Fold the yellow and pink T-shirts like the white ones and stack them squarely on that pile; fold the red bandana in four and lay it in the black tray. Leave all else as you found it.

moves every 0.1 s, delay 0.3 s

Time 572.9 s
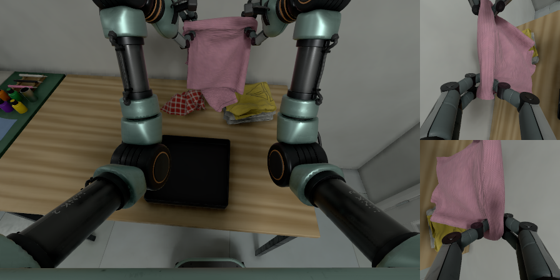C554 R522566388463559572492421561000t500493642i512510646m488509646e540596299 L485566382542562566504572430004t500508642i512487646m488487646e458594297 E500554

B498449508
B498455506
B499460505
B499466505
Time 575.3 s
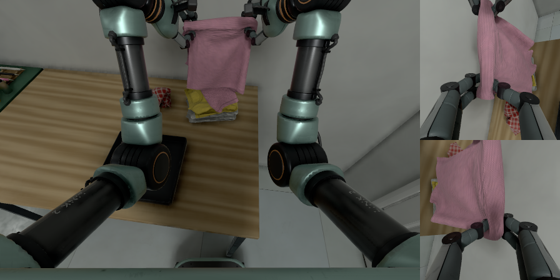C554 R522566388463559572491421561000t500493642i512510646m488509646e544596299 L485566382542562566504572430004t500508642i512487646m488487646e462594296 E500554

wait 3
R498500505 L498500505500499500500
R495501512 L495501512501498500500
R494502515 L494502516501498500500
R495502514 L495503515501498501500
R497503512 L496503512501498501500
R498504510 L497504510501498501500
R498505509 L498505509501497500500
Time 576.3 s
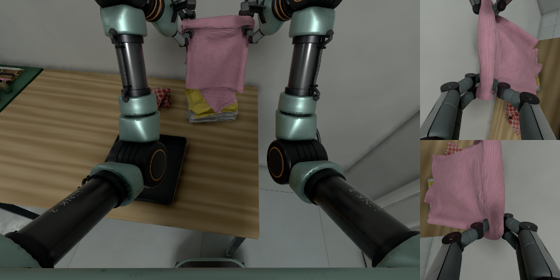C554 R521567392463559571491421561000t500493642i512510646m488509646e543594300 L483567387541561567506572431004t500508642i512487646m488487646e460593298 E500554

R498505508 L498506508501497500500
R499507508500499500500 L499507508501498501500
R499508507 L499508507501498501500
R499508507 L499508507501498501500
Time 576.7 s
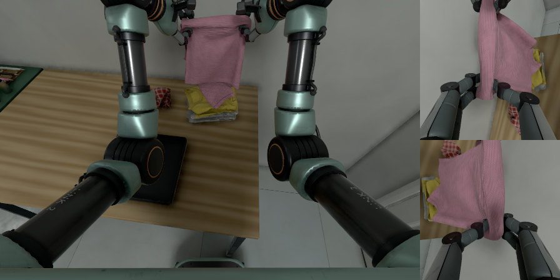C554 R520569397463559571491421561000t500493642i512510646m488509646e543592301 L482569392538561569507573432004t500508642i512487646m488487646e459592298 E500554

R499508507 L499509507501498501500
R499507507 L499507507502498501500
R499507507 L499507507502498501500
R499507508 L499507507501498501500
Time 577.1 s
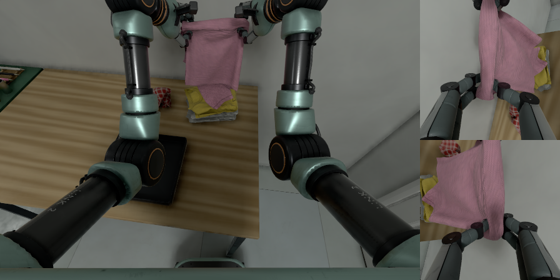C554 R519573401462559571491421561000t500493642i512510646m488509646e544592301 L481573396535561571508574433004t500508642i512487646m488487646e459593298 E500554

R499507508 L499507508501498501500
R499507508 L499507508501498501500
R499507508 L498507508501498501500
R499507508 L498507508501498501500
